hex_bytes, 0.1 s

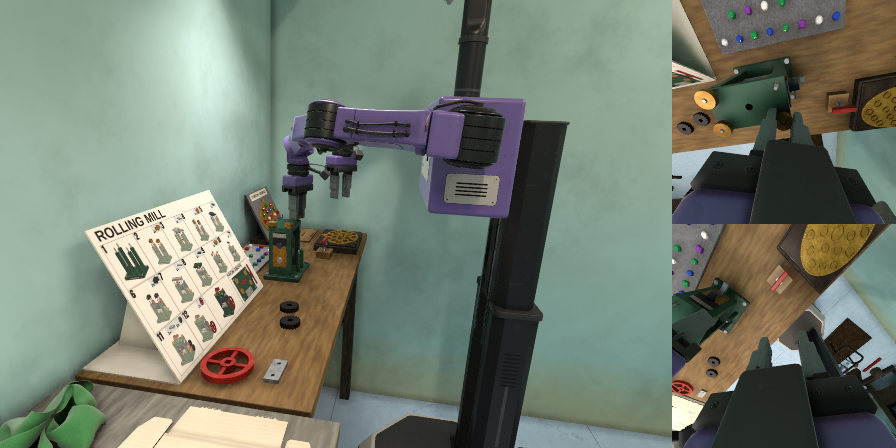R 23 220 1220, 0 100 0, 74 0 68, 40. L -108 276 1151, -1 100 0, 51 1 86, 22. Base. Camera 452, 1 25 97, 100 -4 0

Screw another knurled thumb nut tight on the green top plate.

8008008008008008009437FF8198067FD7F58FA99E800800800
